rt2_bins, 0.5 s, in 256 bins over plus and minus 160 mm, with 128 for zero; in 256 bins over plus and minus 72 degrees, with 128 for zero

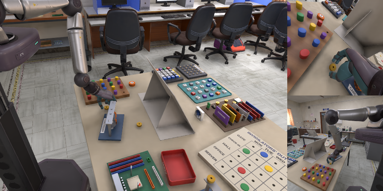R 408 193 23, 1 -1 -100, 91 41 0, 36, tips 15 20 125, 24 71 126, 6 71 125, -10 42 57, -22 41 52. Camera 604 -729 749, 1 82 -57, 100 1 4

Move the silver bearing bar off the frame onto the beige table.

0 130 122 188 128 127 122 135 128 129 128 128 128 128 128 129 128 128 129 133 128 127 131
